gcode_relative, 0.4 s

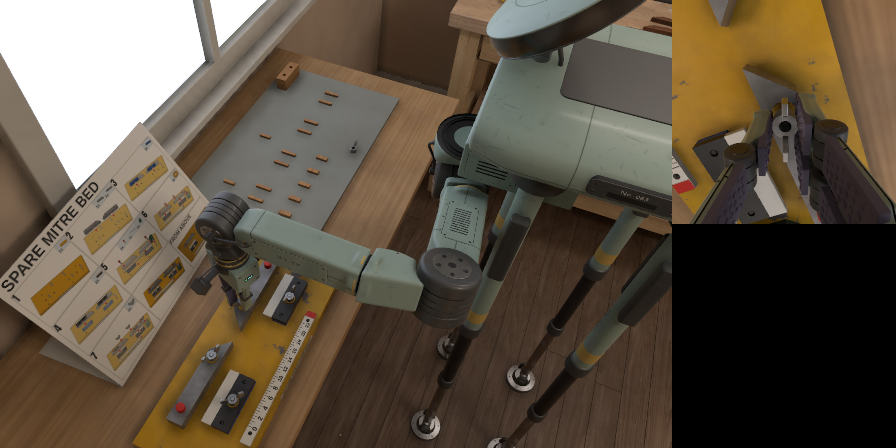R 539 377 75, 0 1 -100, 93 -36 0, 15. Base. Camera 160 802 1007, 24 -57 -79, -92 -40 1

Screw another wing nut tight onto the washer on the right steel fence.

G91 G1 X-0.2 Y0.4 Z-4.2 A0.0 B0.0 C0.0 S0.3
